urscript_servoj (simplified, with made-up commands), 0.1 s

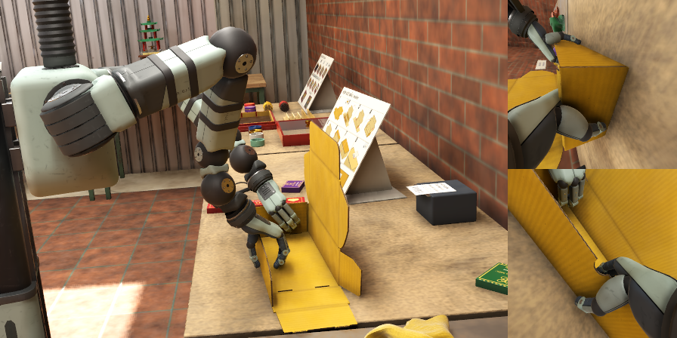R joints 111 -8 31 122 46 38 36, 408 -88 15, -2 1 -100, 100 -9 -2, 30, tips 13 16 104, 16 63 105, 3 56 105, -10 52 102. L joints 92 36 50 99 3 2 -143, 517 73 24, 56 -7 -82, 16 99 2, 8, tips 12 -26 104, 18 -46 103, 3 -47 104, -10 -46 101. Torso joints 747. Base. Camera 57 -1273 537, 26 93 -25, 95 -29 -7
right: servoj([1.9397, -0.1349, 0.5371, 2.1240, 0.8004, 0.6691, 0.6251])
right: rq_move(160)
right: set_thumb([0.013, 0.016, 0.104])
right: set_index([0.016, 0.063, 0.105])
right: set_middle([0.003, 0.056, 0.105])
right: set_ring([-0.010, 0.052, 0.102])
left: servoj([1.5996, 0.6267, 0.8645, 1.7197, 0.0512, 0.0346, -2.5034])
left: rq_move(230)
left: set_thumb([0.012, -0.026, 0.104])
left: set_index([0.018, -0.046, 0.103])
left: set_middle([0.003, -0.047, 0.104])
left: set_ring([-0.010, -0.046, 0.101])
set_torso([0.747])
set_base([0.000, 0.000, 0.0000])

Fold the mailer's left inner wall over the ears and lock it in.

right: servoj([1.9198, -0.1244, 0.5310, 2.1000, 0.7605, 0.6343, 0.5729])
right: rq_move(170)
right: set_thumb([0.013, 0.017, 0.104])
right: set_index([0.018, 0.057, 0.105])
right: set_ring([-0.010, 0.051, 0.102])
left: servoj([1.5806, 0.6486, 0.8545, 1.7093, -0.0005, -0.0032, -2.5515])
left: rq_move(228)
left: set_index([0.018, -0.047, 0.103])
left: set_middle([0.003, -0.048, 0.104])
left: set_ring([-0.010, -0.047, 0.101])
set_torso([0.746])
set_base([0.000, 0.000, -0.0005])
